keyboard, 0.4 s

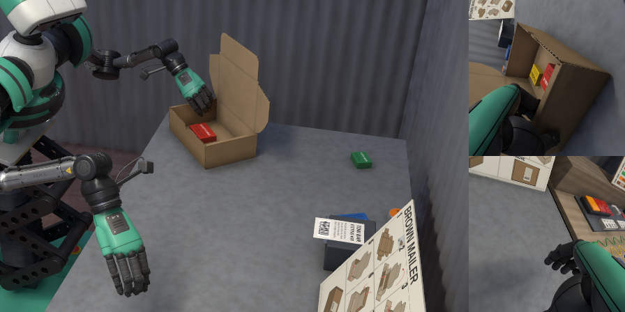R -168 822 881, 0 100 1, 57 1 -82, 75, tips 15 2 125, 21 92 126, 4 92 125, -13 92 121, -28 93 107. L -70 897 1718, 47 86 18, -34 -1 94, 5, tips 18 -36 124, 22 -56 126, 4 -55 125, -12 -53 121, -27 -52 109. Base. Camera 1727, 2 53 85, 100 -4 0

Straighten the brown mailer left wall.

L> z6 thumb 0 4 0 index 0 -5 0 middle 0 -4 0 ring 0 -4 0 little 0 -4 0
